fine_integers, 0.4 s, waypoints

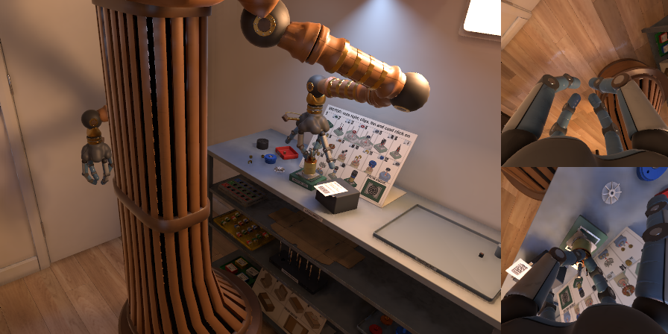R 494 -112 923, 0 -1 -100, 99 -10 0, 3, tips 0 -11 178, 134 0 167, 0 12 179, -129 0 171. L -115 559 702, 0 0 -100, 99 17 0, 30, tips 0 25 179, 24 0 179, 0 -25 179, -25 0 179. Base. Camera -652 -1023 1589, 60 66 -45, 76 -65 5
49428,-11231,92340,23311,21005,-70,298,0,-1064,17807,13390,37,16741,-13,1194,17856,-12937,21,17084,-11483,55878,70162,-20199,-24045,12,3020,0,2498,17860,2446,0,17887,0,-2482,17904,-2478,0,17902,0,0,0

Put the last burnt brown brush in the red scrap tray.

49466,-11234,93084,23307,21003,-89,0,0,-164,17308,12106,39,17506,-13,-206,17056,-12995,21,17076,-11475,55885,70152,-20202,-24048,13,3026,0,2454,17936,2452,0,17923,0,-2446,17924,-2441,-1,17921,2,6,1
